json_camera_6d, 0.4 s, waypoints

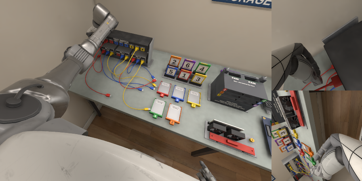R 275 307 452, -43 -87 23, 22 14 97, 9, tips 16 33 135, 16 68 135, 7 47 80, -11 44 71. L -282 -350 839, 7 61 79, 95 19 -23, 0, tips 19 -45 122, 20 -57 123, 7 -49 69, -11 -47 60. Base. Head 22 55. Camera 636, 0 -57 -82
{"right": {"position": [0.275, 0.307, 0.452], "rotation": [0.876, -0.463, -0.131, 0.220, 0.143, 0.965], "gripper": 0.009, "thumb": [0.016, 0.033, 0.135], "index": [0.016, 0.068, 0.135], "middle": [0.007, 0.047, 0.080], "ring": [-0.011, 0.044, 0.071]}, "left": {"position": [-0.282, -0.350, 0.839], "rotation": [0.290, -0.766, 0.573, 0.954, 0.189, -0.231], "gripper": 0.000, "thumb": [0.019, -0.045, 0.122], "index": [0.020, -0.057, 0.123], "middle": [0.007, -0.049, 0.069], "ring": [-0.011, -0.047, 0.060]}, "base": [0.000, 0.000, 0.000], "head": [0.385, 0.959]}

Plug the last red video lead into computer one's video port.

{"right": {"position": [0.274, 0.307, 0.452], "rotation": [0.876, -0.464, -0.132, 0.220, 0.142, 0.965], "gripper": 0.009, "thumb": [0.015, 0.032, 0.134], "index": [0.016, 0.068, 0.135], "middle": [0.007, 0.047, 0.080], "ring": [-0.011, 0.044, 0.071]}, "left": {"position": [-0.345, -0.343, 0.838], "rotation": [0.458, -0.827, 0.327, 0.881, 0.371, -0.294], "gripper": 0.000, "thumb": [0.019, -0.046, 0.122], "index": [0.020, -0.056, 0.123], "middle": [0.007, -0.048, 0.072], "ring": [-0.011, -0.045, 0.064]}, "base": [0.000, 0.000, 0.000], "head": [0.384, 0.959]}
